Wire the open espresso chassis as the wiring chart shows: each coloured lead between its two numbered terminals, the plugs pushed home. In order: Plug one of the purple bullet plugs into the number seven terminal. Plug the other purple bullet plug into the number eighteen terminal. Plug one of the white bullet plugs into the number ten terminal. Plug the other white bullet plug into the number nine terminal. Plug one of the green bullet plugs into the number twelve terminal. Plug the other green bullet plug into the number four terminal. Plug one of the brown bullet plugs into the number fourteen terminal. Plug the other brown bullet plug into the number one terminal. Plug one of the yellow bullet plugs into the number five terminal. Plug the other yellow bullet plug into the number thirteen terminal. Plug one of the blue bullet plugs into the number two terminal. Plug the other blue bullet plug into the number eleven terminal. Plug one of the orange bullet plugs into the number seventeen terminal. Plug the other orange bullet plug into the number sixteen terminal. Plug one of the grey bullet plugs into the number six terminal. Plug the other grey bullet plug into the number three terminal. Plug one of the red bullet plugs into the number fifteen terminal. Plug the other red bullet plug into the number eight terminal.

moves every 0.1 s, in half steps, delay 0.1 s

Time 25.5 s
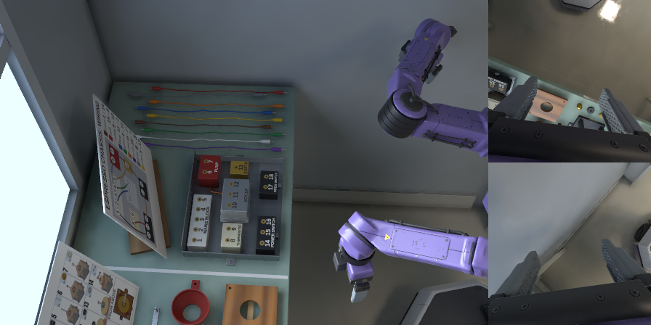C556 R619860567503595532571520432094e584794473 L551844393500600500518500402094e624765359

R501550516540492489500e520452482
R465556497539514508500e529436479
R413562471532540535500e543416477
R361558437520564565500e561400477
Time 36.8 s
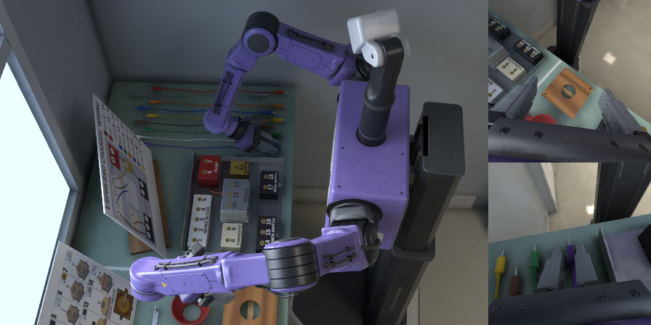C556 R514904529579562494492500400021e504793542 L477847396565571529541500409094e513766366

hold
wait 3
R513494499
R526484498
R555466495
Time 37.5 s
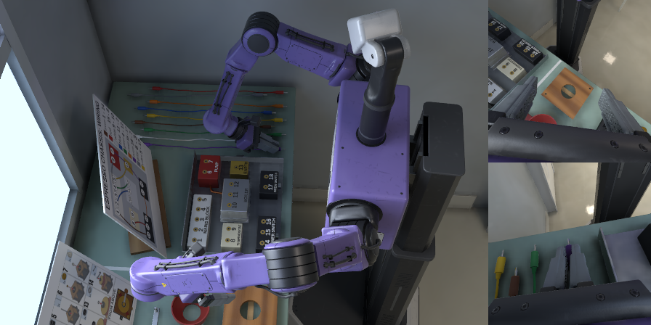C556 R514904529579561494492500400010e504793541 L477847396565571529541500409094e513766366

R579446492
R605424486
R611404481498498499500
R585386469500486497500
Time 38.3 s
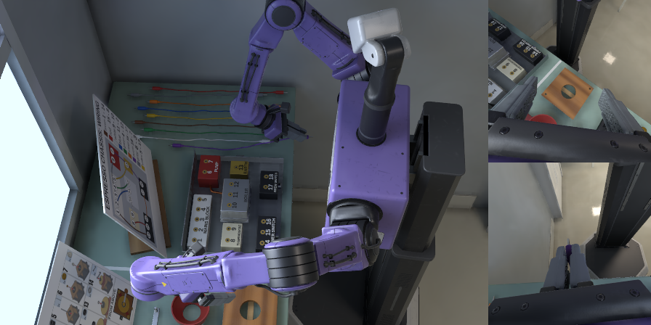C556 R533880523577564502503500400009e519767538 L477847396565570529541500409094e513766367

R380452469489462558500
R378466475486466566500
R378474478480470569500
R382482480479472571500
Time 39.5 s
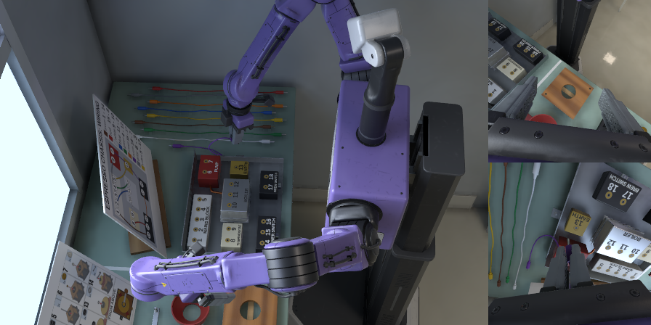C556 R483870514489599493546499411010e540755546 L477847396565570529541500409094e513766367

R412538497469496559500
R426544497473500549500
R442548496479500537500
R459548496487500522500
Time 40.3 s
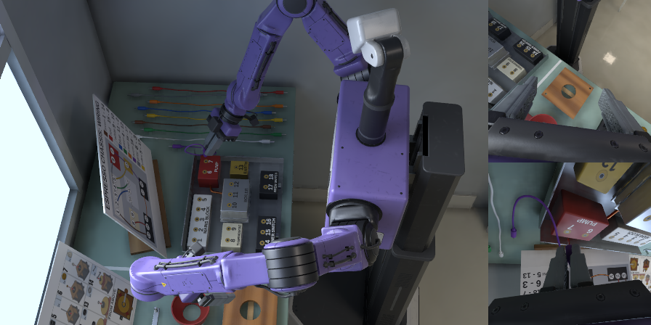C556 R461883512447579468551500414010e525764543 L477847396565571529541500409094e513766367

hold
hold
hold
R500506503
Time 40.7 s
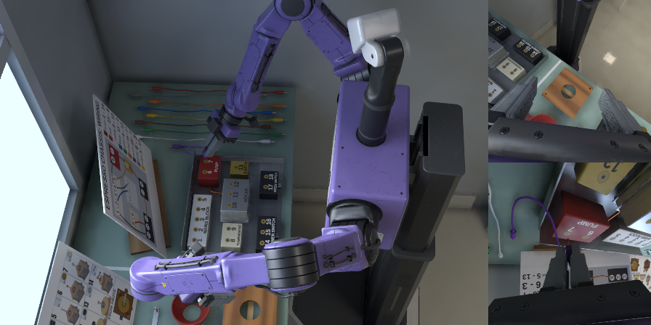C556 R461884512447579469551500414010e524764543 L477847396565571529541500409094e513766367

R500512503499500502500
R500518503
R500520500
R500516500
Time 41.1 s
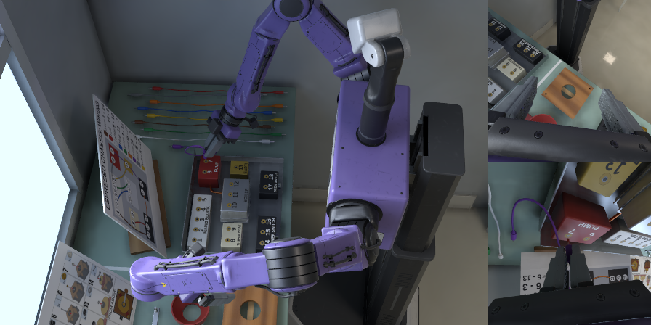C556 R461885512447578468551500414010e523765542 L477847396565571529541500409094e513766367

hold
hold
hold
hold
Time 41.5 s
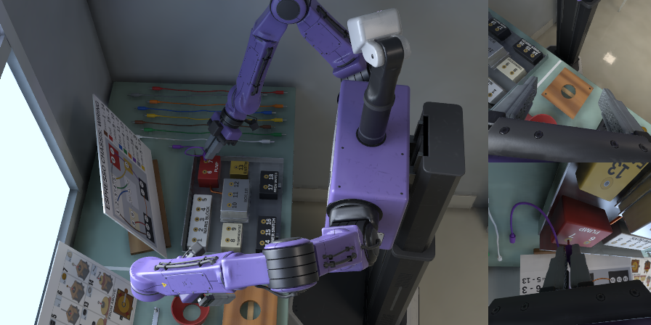C556 R461887512446578468551500414010e521767542 L477847396565571529541500409094e513766367

R500512503
R500520503
R500526503e479514481
R499526502e479514478
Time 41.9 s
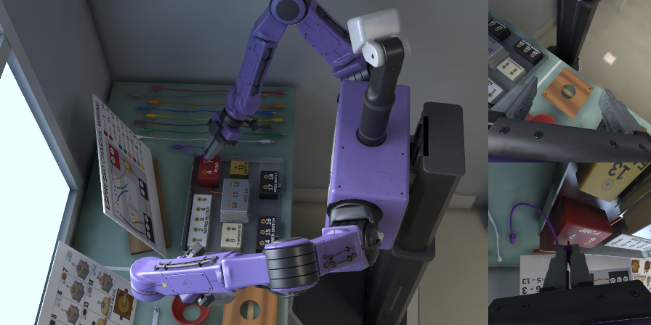C556 R461888512446578468551500414010e521767542 L477847396565571529541500409094e513766367

R499522502e484510481
Re488510486
hold
hold
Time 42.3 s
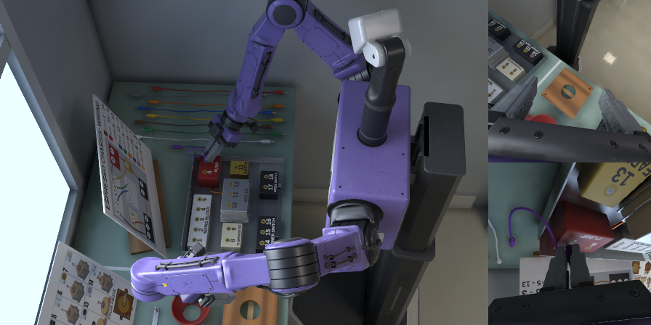C556 R461890512446577467551500414010e519769540 L477847396565571529541500409094e513766367

R500506503501500498500
R499502502500500500510
R499500502500500500509
hold
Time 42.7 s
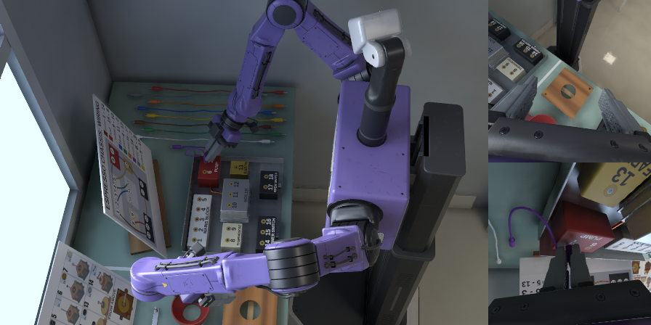C556 R461890512446577467551500414010e519769540 L477847396565571529541500409094e513766367

hold
R503496500
R505486503
R508474510500502500500
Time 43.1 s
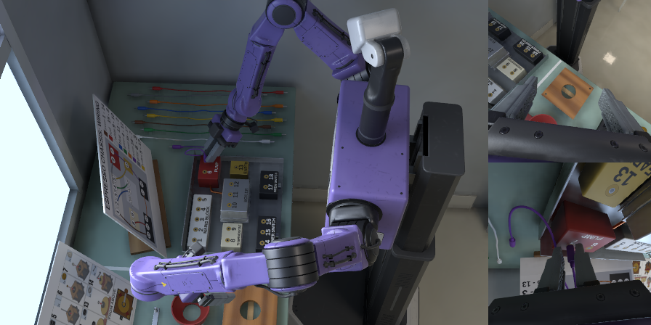C556 R461890512446577467551500414019e519768540 L477847396565571529541500409094e513766367

R509456529501506498500
R509442543502512497500
R509444546505528486500
R507456539510542475500
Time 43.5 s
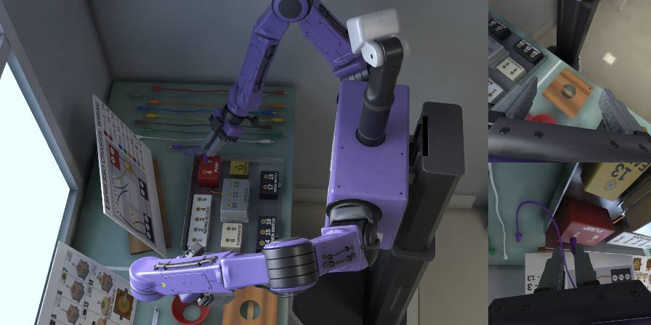C556 R462884515445578469549500413019e524764543 L477847396565570529541500409094e513766367

R503472531513554465500
R499480522513560458500
R499486519509562455500
R497486518507564456500
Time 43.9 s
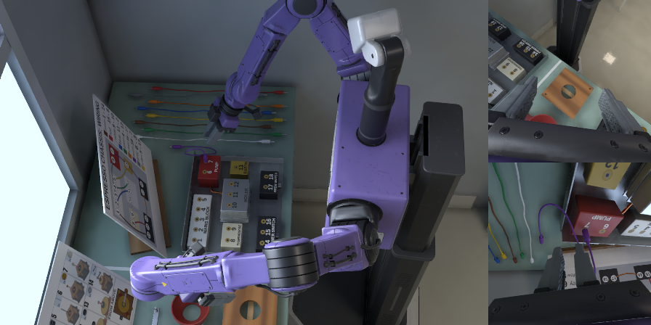C556 R463879521452587486526499403019e530758536 L477847396565571529541500409094e513766367

R499488519503562453500
R497490515499562453500
R496492512493562454500
R496492509491562454500
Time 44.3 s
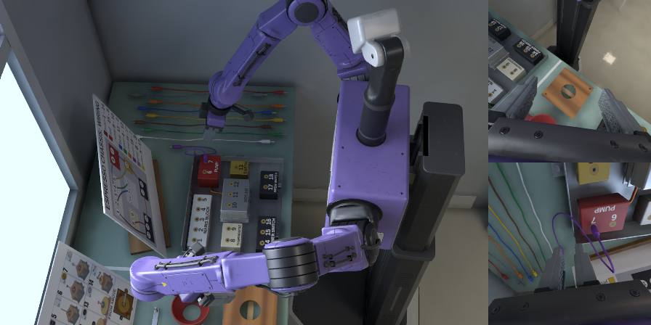C556 R463877524473596502492500400019e529758530 L477847396565571529541500409094e513766367

R495492511487562456500
R494494513483562459500
R492496514480562462500
R491496513478564462500
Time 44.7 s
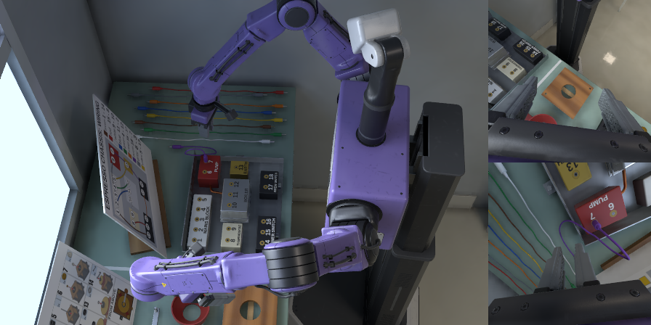C556 R462875526497600501459499409019e523762532 L477847396565571529541500409094e513766367

R491496513475564466500
R489498512473566469500
R488500514472566473500
R487500515470568476500
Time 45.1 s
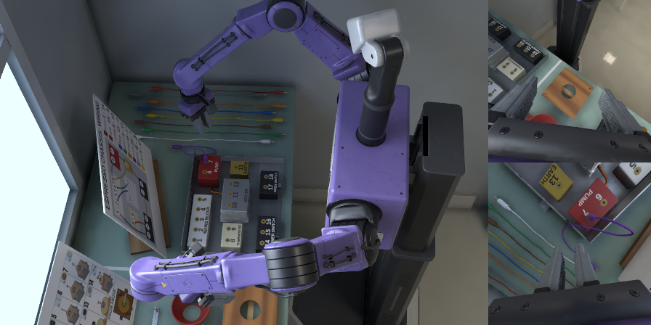C556 R460875527514598486431500428019e518768537 L477847396565571529541500409094e513766367

R487500515469568481500
R487502515470568484500
R487504515471570489500
R486504517471570492500
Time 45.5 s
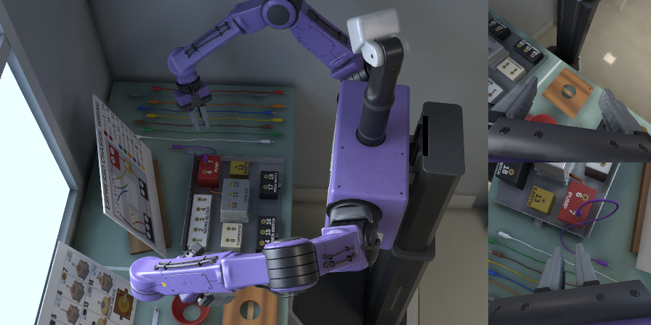C556 R458875529517593468411500454019e516773545 L477847396565571529541500409094e513766366

R487504515476572496500
R485506514480574498500
R485508514486576500500
R485510514493576500500
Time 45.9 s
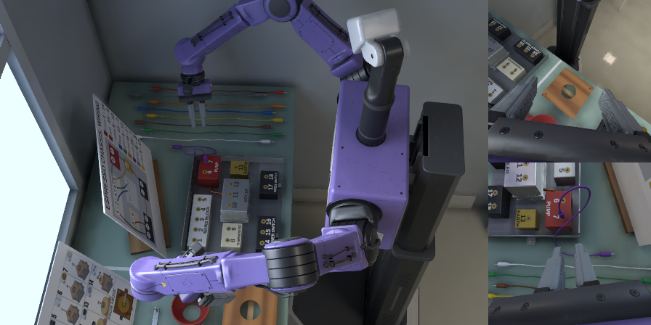C556 R456876532503586449400500495019e519775553 L477847396565570529541500409094e513766367

R485510514497576500500
R487512515500578500500
R488512514500578500500
R488514514500578500500
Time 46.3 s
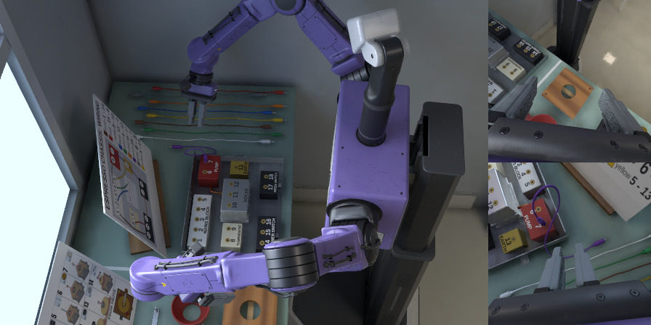C556 R454877534484584448405501530019e523772555 L477847396565570529541500409094e513766367

R489516512502578501500
R488518511502576501500
R490520508500576500500
R490520508500576500500
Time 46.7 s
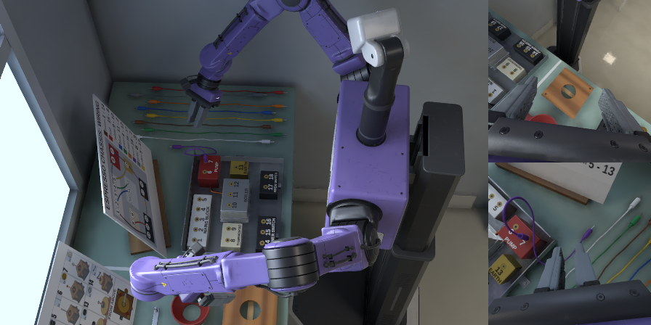C556 R451880536462584461429500570019e526769555 L477847396565570529541500409094e513766367

R492522504500578500500
R493526503501578498500
R496530495501578498500
R497532490501574498500e486540534
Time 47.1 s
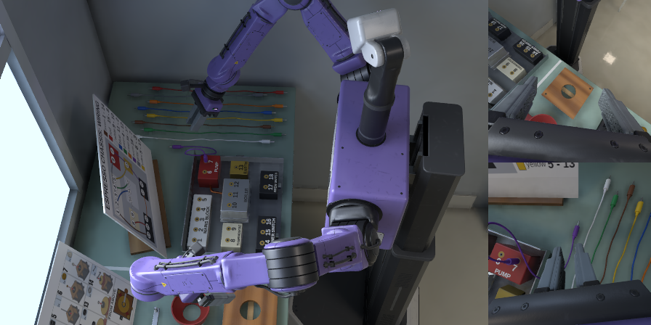C556 R450883536450584480463501593019e526769556 L477847396565571529541500409094e513766367

R499530487502562501500e482540526
R501524488502546501500e479532512
R500516493502528501500e485520504
R499508494
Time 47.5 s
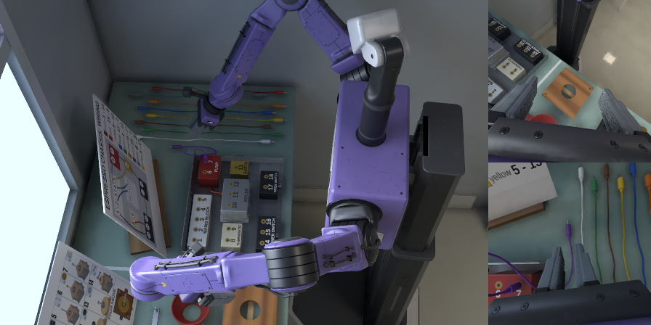C556 R449888535447585498498500600019e524775560 L477847396565571529541500409094e513766367

R500504497500506500500
hold
hold
hold
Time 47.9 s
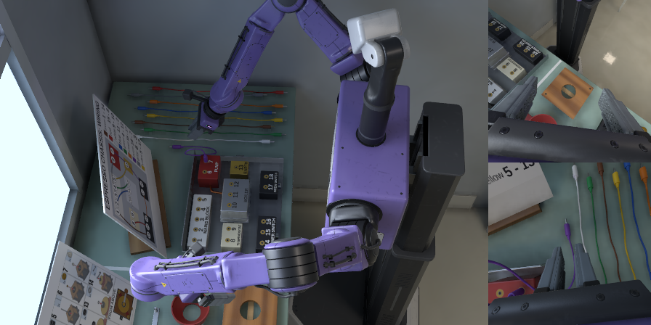C556 R449889534447584502504500600019e523776560 L477847396565571529541500409094e513766367

R483502500501496506504
R466506500500492510500
R448514500500488517500
R444524500500484524500
R447538499499484529500
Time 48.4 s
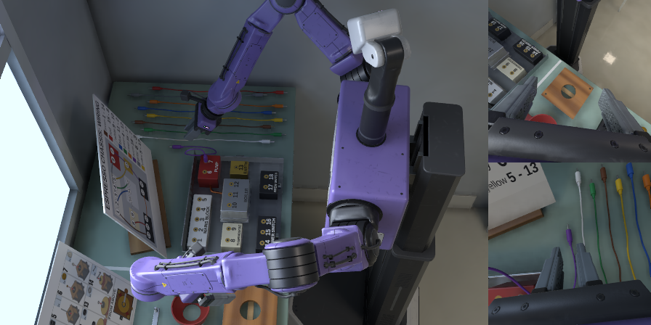C556 R446890534444583501502500600023e521780562 L477847396565571529541500409094e513766367

R454548499499484529500
R466558503498490523500
R476562503498494516500
R486554502
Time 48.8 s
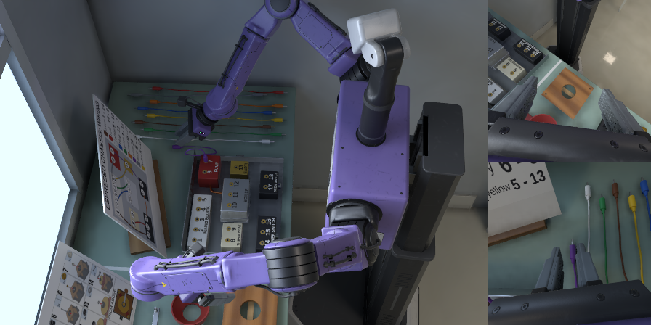C556 R438895534434575496493500600023e520794571 L477847396565571529541500409094e513766367

R494542501
R498524499
hold
hold
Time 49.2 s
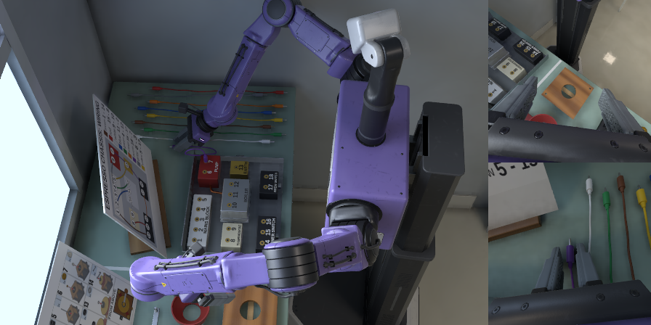C556 R436904534430571494492500600023e519803573 L477847396565571529541500409094e513766367

hold
hold
R500500500500500500477
hold
hold
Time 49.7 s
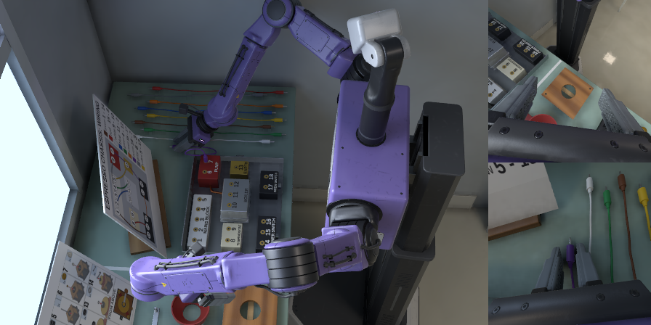C556 R436904534430571494492500600014e519804573 L477847396565571529541500409094e513766367

hold
hold
hold
R501488498
R504470498
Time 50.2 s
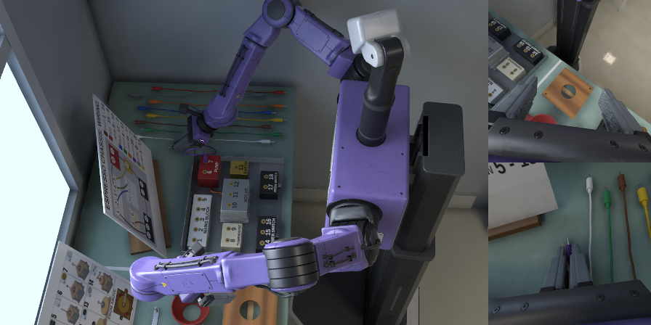C556 R436904534430571494492500600010e519804573 L477847396565571529541500409094e513766367

R515440489500506500500
R532414479500512500500e520422489
R559394465500520500500e529402484
R581386454500526497500
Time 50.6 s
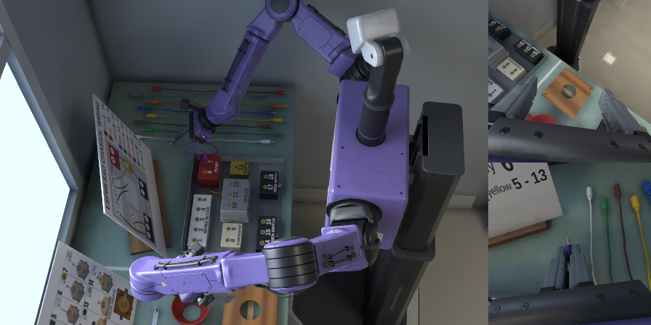C556 R439895532430571496495500600010e521798573 L477847396565570529541500409094e513766367

R593392451500528486500
R595406452500528473500
R587422456499526463500
R582434460496524458500
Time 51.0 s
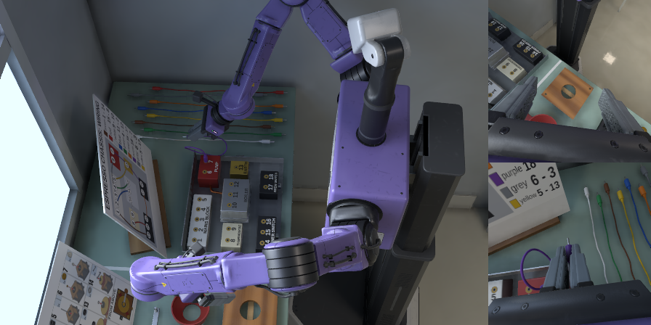C556 R452879525435576505509501600010e526781569 L477847396565570529541500409094e513766367

R578440459495522452500
R578444459491522447500
R583446455487524439500
R588448452481524433500
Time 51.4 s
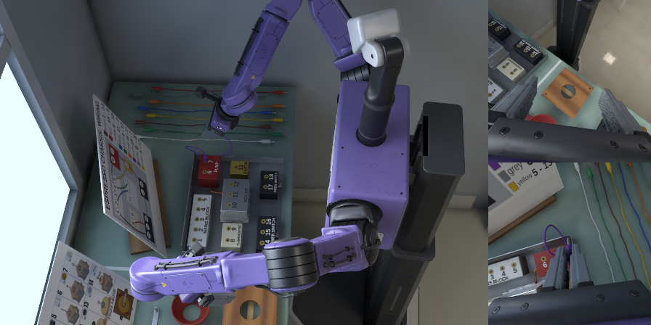C556 R464869519456589510522500598010e532769562 L477847396565570529541500409094e513766367

R589452450476524429500
R589460450473524427500
R587470453471522426500
R583480455470522428500
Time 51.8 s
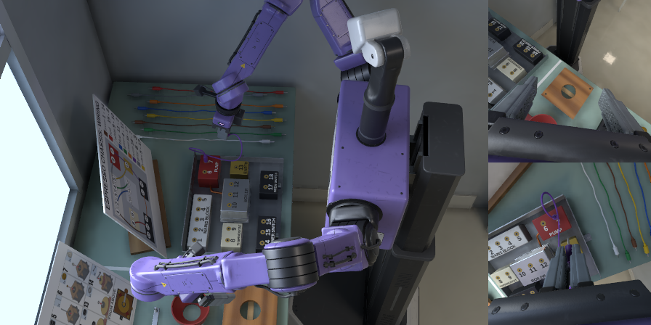C556 R477862512491600503535500594010e534768563 L477847396565571529541500409094e513766367

R580492459467522428500
R576504461466522430500
R576522465463522430500
R573542466462522432500
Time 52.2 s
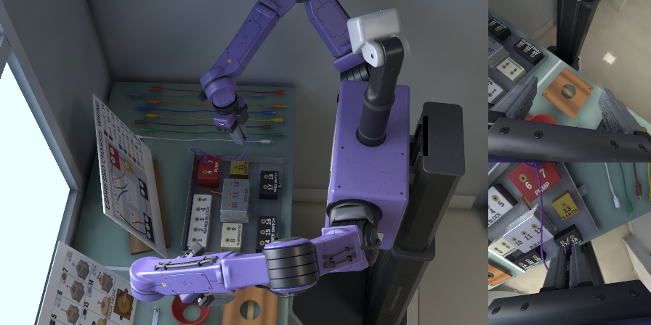C556 R488861507523597489544500590010e530774566 L477847396565571529541500409094e513766367

R571574469462522436500
R564598472464520443500
R552612478473514459500
R539608483
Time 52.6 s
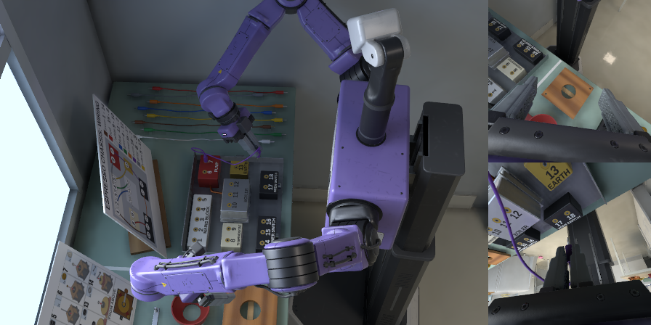C556 R500873501554576465555500584010e524787571 L477847396565571529541500409094e513766366

R525588488
R515564493
R508538496
hold
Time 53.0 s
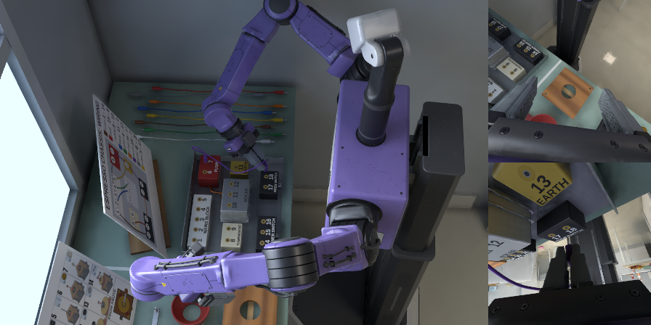C556 R504886499559570460557500582010e519798571 L477847396565571529541500409094e513766366

hold
hold
hold
R500504500498500499500
R500510500
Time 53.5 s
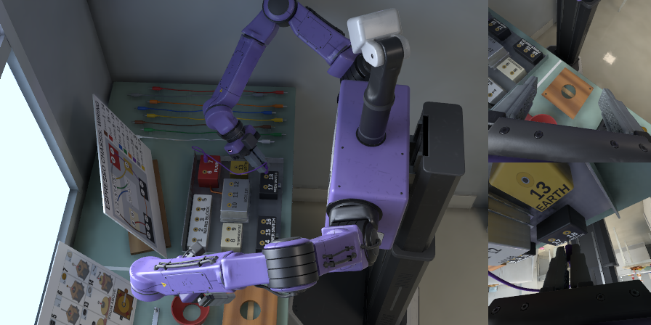C556 R504888499558571460557500582010e518799571 L477847396565571529541500409094e513766367

R500518500
R500520500
R500516500
hold
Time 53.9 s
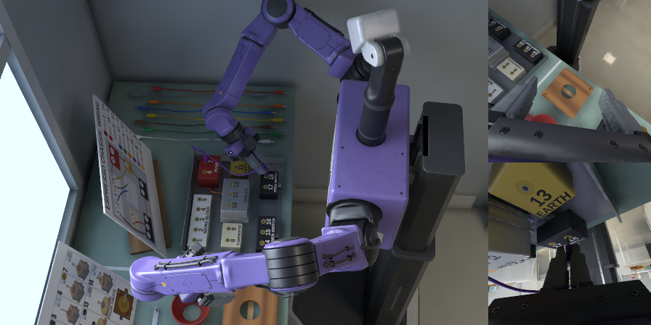C556 R504890499559570459557500582010e517800571 L477847396565571529541500409094e513766367

hold
hold
R500512500
R500520500
R500526500
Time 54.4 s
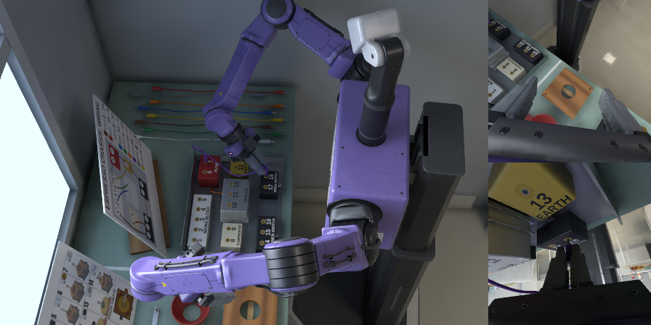C556 R504891499559570459557500582010e517801571 L477847396565571529541500409094e513766367

R500524500
R500520500
hold
hold
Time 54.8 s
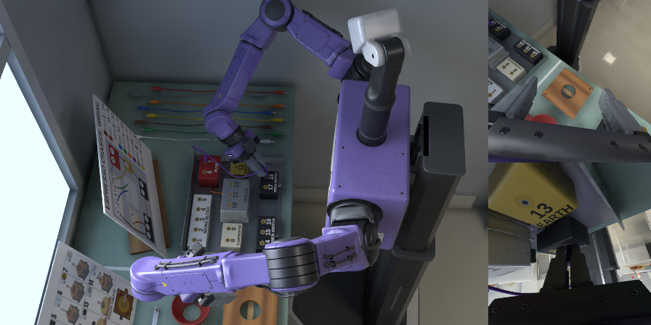C556 R504893499559569459557500582010e516803570 L477847396565571529541500409094e513766367

hold
R500506500500500500500
R500500500500500500510
R500500500500500500509
hold
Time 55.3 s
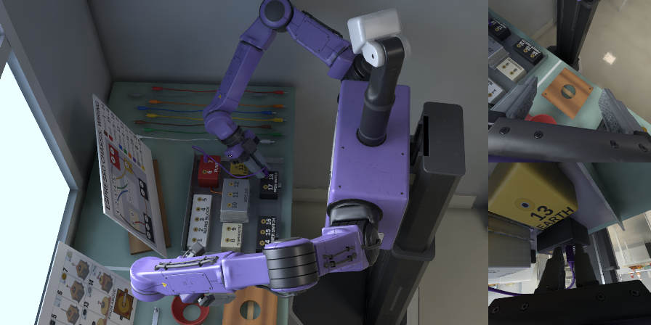C556 R504894499560569459557500582019e516803570 L477847396565571529541500409094e513766367

hold
R500496500
R494488505
R484478513502500501500
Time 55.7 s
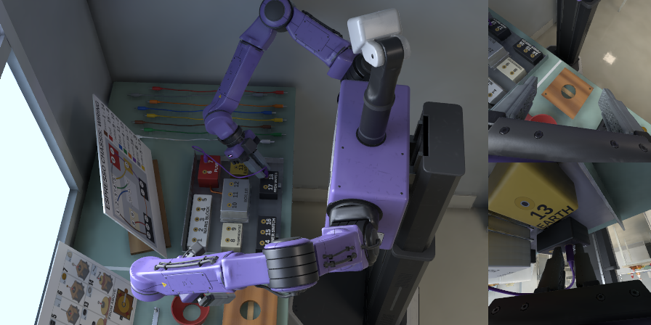C556 R504893499559569459557500582019e516803570 L477847396565571529541500409094e513766367

R466458525505500506500
R454442534511500515500
R449436538523500533500
R452440537533502547500
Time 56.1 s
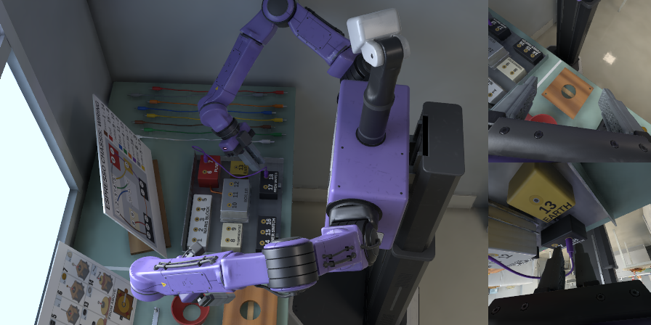C556 R500888502557572461557500582019e518799571 L477847396565570529541500409094e513766367

R460448533539514552500e556404500
R468458531540530550500
R476466527539546545500
R482472526537556538500
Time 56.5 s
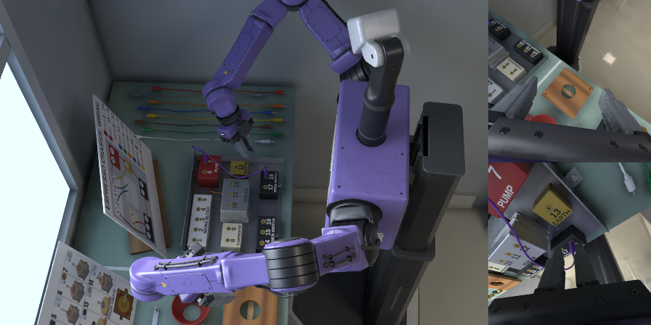C556 R493879508531591475564499577019e525786571 L477847396565570529541500409094e513766367

R487476522537560531500
R488478521538564526500
R492480519538566522500
R492482519539568520500
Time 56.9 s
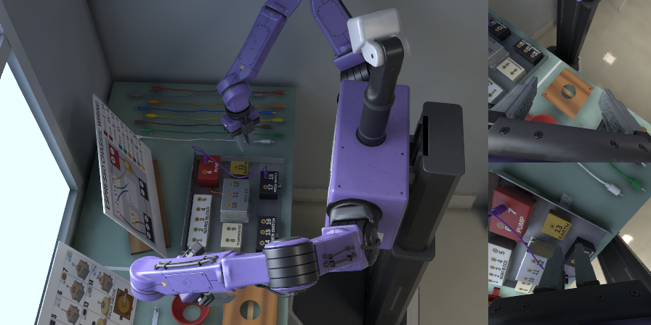C556 R491875512509599488585499553019e533774569 L477847396565570529541500409094e513766367

R495482518540568516500
R495484518541570512500
R494484515539570508500
R495486514539572503500e479462402
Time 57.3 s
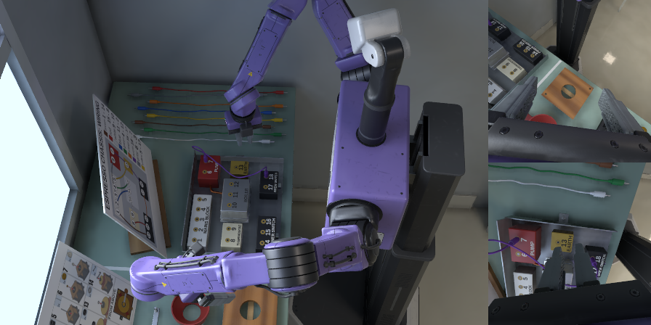C556 R490873515499600508598499518019e535764558 L477847396565571529541500409094e513766367

R496486512539572500500e473474403
R496488512539570496500e468486407
R498490510536570494500e464498416
R496490509534570490500
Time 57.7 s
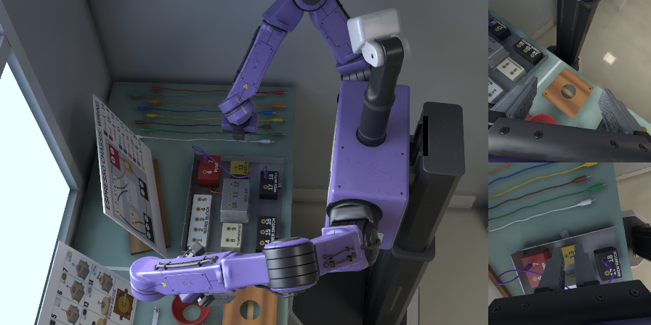C556 R489871517506596528598500480019e531759543 L477847396565571529541500409094e513766367

R496492509532572486500
R496492509532572483500
R496492509529572479500
R494494508528572478500
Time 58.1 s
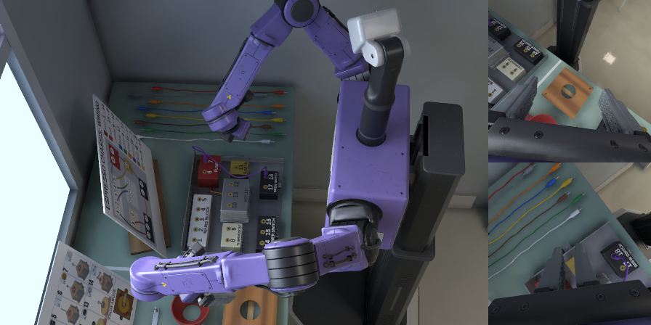C556 R488869518523590537586500449019e525761533 L477847396565571529541500409094e513766367

R493494510524572476500
R493496510521572473500
R492496511517572473500
R492498511515574472500
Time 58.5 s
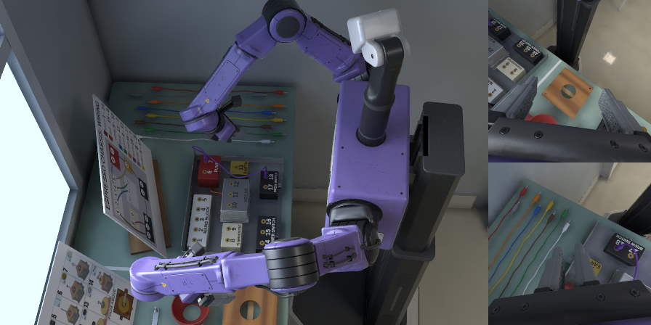C556 R487868520551579534556500417019e517768527 L477847396565571529541500409094e513766366

R490500515512574472500
R487504518510574472500
R485512528504572476500
R483526545501566481500
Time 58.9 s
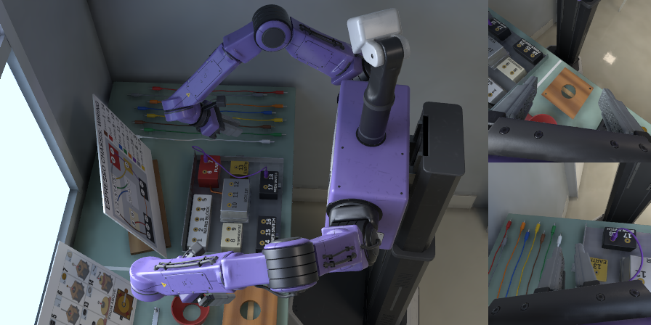C556 R485868522572568514519500402019e510777529 L477847396565571529541500409094e513766366

R488558570501548488500
R492586587
R500592583
R504578564
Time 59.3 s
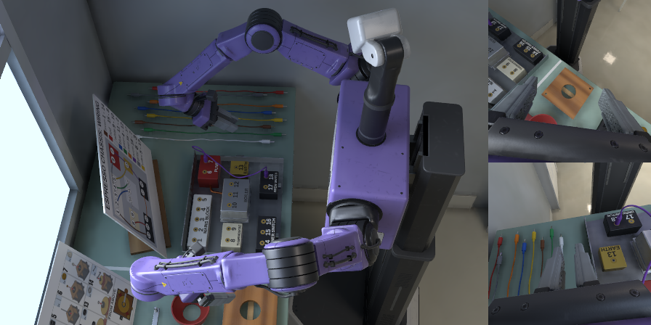C556 R483877532578563495494500400019e505787537 L477847396565571529541500409094e513766366

R504550539
R503526520
hold
hold
